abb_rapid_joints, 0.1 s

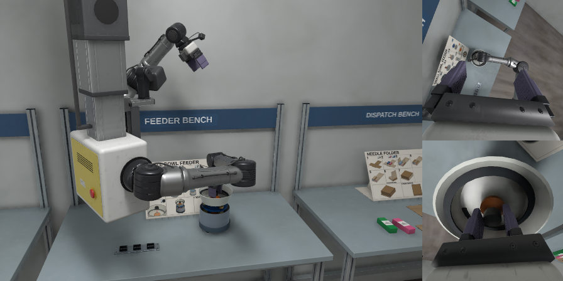R joints 86 17 -99 90 86 -79 148, 524 -16 187, 0 0 -100, 96 28 0, 39. L joints 135 18 -71 70 105 -100 51, 470 45 803, 50 -32 -80, -27 -94 20, 94. Torso joints 446. Base. Camera -470 -1156 922, 62 73 -29, 77 -64 2
T_ROB_R: MoveAbsJ [85.8,17.0,-99.4,90.1,86.0,-79.5,147.6], vmax, fine, tool0;
T_ROB_R: g_MoveTo 38.7;
T_ROB_L: MoveAbsJ [134.9,17.9,-71.4,69.6,105.0,-99.8,51.0], vmax, fine, tool0;
T_ROB_L: g_MoveTo 94.0;
Set_torso [446.4];
Set_base [0.0,0.0,0.0];

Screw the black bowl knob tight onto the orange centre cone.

T_ROB_R: MoveAbsJ [85.8,17.0,-99.3,90.1,86.0,-79.5,147.8], vmax, fine, tool0;
T_ROB_R: g_MoveTo 44.7;
